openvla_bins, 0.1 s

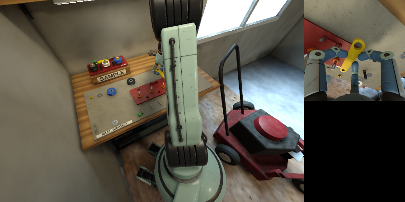R 65 -187 768, 0 60 80, 88 -39 28, 23, tips 0 -25 132, 13 10 130, -14 10 130. Base. Camera 574, 0 -60 -80

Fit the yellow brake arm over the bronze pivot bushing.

120 133 125 128 108 103 16 128 128 128 128 128 128 128 128 128 128 128 128
